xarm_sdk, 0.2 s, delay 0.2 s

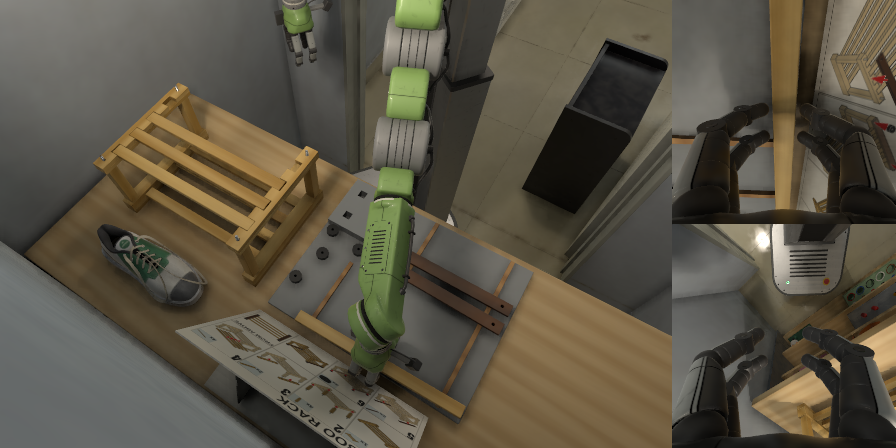R 222 -155 145, 0 0 -100, 0 100 0, 42, tips 18 -29 147, 18 29 147, -18 29 147, -18 -28 147. L 324 633 30, -1 1 -100, 78 62 0, 33, tips 18 25 146, 18 -25 146, -18 -25 146, -18 25 146. Base. Camera 436 849 1024, -13 -48 -87, -94 33 -4
right.set_servo_cartesian([221.6, -154.5, 145.2, 180.0, 0.1, -180.0])
right.set_gripper_position(283)
right.move_thumb(18.4, -29.1, 147.0)
right.move_index(18.4, 28.8, 146.6)
right.move_middle(-18.4, 28.8, 146.8)
right.move_ring(-18.4, -28.5, 146.7)
left.set_servo_cartesian([323.6, 633.1, 30.2, -179.8, -0.6, 128.6])
left.set_gripper_position(225)
left.move_thumb(18.5, 24.6, 146.1)
left.move_index(18.4, -24.8, 146.0)
left.move_middle(-18.4, -24.8, 146.3)
left.move_ring(-18.4, 24.6, 146.3)
base.move(0.0, 0.0, 0.0)

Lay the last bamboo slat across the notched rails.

right.set_servo_cartesian([221.3, -154.7, 145.1, 180.0, 0.1, -180.0])
right.set_gripper_position(282)
right.move_index(18.4, 29.6, 146.6)
right.move_middle(-18.4, 28.6, 146.9)
right.move_ring(-18.4, -28.1, 146.8)
left.set_servo_cartesian([323.0, 633.4, 28.4, -180.1, -0.7, 128.6])
left.move_thumb(18.5, 23.9, 146.1)
left.move_index(18.4, -24.5, 145.9)
left.move_middle(-18.4, -24.4, 146.2)
left.move_ring(-18.4, 24.7, 146.2)
base.move(0.0, 0.1, 0.0)
